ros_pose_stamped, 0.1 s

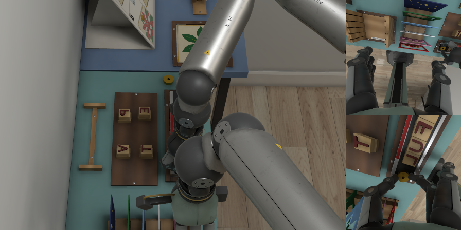R 457 -265 34, 1 0 -100, -95 -33 -1, 19, tips 0 -19 144, 23 89 140, 0 18 146, -23 89 139. L 485 -28 250, 0 0 -100, 0 -100 0, 126, tips 0 76 145, 23 -74 147, 0 -74 147, -23 -74 147. Base. Camera 597 361 1214, -9 -54 -84, -99 9 5
right_pose: {position: {x: 0.4571, y: -0.2645, z: 0.0340}, orientation: {x: -0.814, y: 0.581, z: -0.005, w: 0.001}}
right_gripper: {position: 0.0194}
right_thumb: {thumb_x: 0.0000, thumb_y: -0.0195, thumb_z: 0.1443}
right_index: {index_x: 0.0230, index_y: 0.0894, index_z: 0.1398}
right_middle: {middle_x: 0.0000, middle_y: 0.0176, middle_z: 0.1457}
right_ring: {ring_x: -0.0230, ring_y: 0.0891, ring_z: 0.1394}
left_pose: {position: {x: 0.4846, y: -0.0277, z: 0.2505}, orientation: {x: -1.000, y: 0.000, z: 0.001, w: 0.001}}
left_gripper: {position: 0.1261}
left_thumb: {thumb_x: 0.0000, thumb_y: 0.0757, thumb_z: 0.1449}
left_index: {index_x: 0.0230, index_y: -0.0741, index_z: 0.1465}
left_middle: {middle_x: 0.0000, middle_y: -0.0741, middle_z: 0.1465}
left_ring: {ring_x: -0.0230, ring_y: -0.0741, ring_z: 0.1465}
base: {forward: 0.0000, left: 0.0000, turn_left: 0.000}

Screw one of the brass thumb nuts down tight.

right_pose: {position: {x: 0.4570, y: -0.2646, z: 0.0340}, orientation: {x: -0.716, y: 0.698, z: -0.004, w: 0.000}}
right_gripper: {position: 0.0044}
right_thumb: {thumb_x: 0.0000, thumb_y: 0.0043, thumb_z: 0.1335}
right_index: {index_x: 0.0230, index_y: 0.0882, index_z: 0.1405}
right_middle: {middle_x: 0.0000, middle_y: -0.0163, middle_z: 0.1268}
right_ring: {ring_x: -0.0230, ring_y: 0.0821, ring_z: 0.1434}
left_pose: {position: {x: 0.4848, y: -0.0278, z: 0.2505}, orientation: {x: -1.000, y: 0.000, z: 0.002, w: 0.001}}
base: {forward: -0.0001, left: 0.0000, turn_left: 0.000}
